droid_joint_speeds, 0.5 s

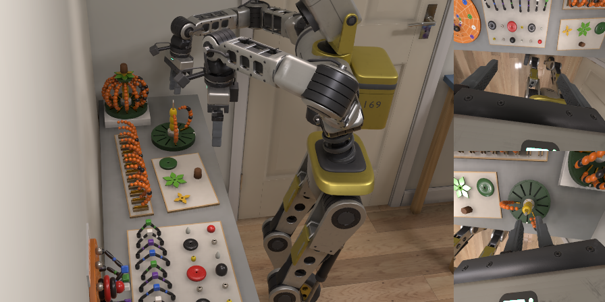R joints 63 62 -65 102 -102 86 8, 460 -303 195, 12 8 -99, 49 -87 -1, 23. L joints -22 132 44 119 130 -83 50, 336 224 408, 0 0 -100, 0 -100 0, 110. Torso joints 455. Base. Camera 373 1330 1160, -5 -80 -60, -100 2 5

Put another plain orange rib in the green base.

[0.14, -0.84, -0.09, -1.09, -0.19, -0.11, 0.23, 0.79, 0.00, 0.00, 0.00, 0.00, 0.00, 0.00, 0.00, 0.00, 0.000, 0.000, 0.000, 0.000]
